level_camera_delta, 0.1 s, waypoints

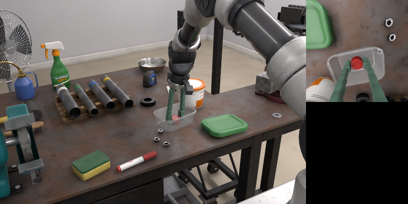R 59 568 1017, -8 99 12, -83 0 -56, 38. Camera 593, -2 44 90, 100 4 0

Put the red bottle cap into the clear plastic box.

R500501501500498500512
